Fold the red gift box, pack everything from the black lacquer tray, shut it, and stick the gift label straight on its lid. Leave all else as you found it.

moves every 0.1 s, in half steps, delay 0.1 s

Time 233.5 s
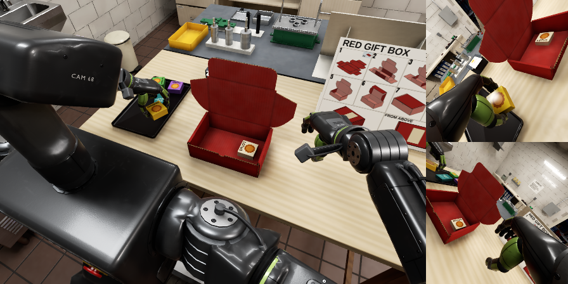C550 R552623345499597526494474596061t515509624i521585625m504585625r487585621l472587609e558588235 L445645405500600500423500437051t515486625i524420626m507420625r490457556l478458551e349602392

L603494455500466500500e656500563
L609496459500470500500e666496545
L619500461500474500500e673498526
Re500500500 L626502462500478500500e670502506
L627500464499478498500e660498488
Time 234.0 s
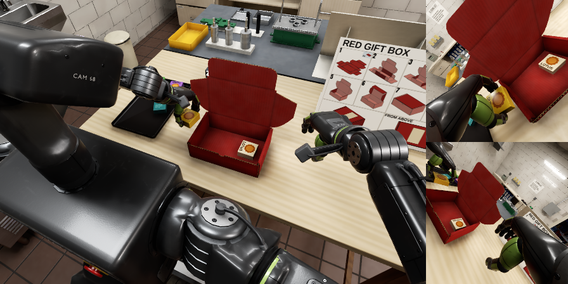C550 R553623346499597526494474596061t515509624i521585625m504585625r487585621l472587609e558588235 L475644394499600500445500416051t515486625i524420626m507420625r490457556l478458551e391603407

Re499492498 L622504464501478497500
L598526468500484500500
L575532477502488499500
L536530488
L509508496501498497500t502480496
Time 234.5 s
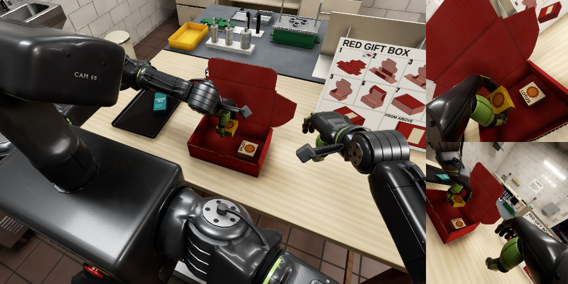C550 R553623345498597526494474596061t515509624i521585625m504585625r487585621l472587609e558587235 L504649385499600500461500408051t515486625i524420626m507420625r490457556l478458551e426604400

hold
hold
hold
hold
hold
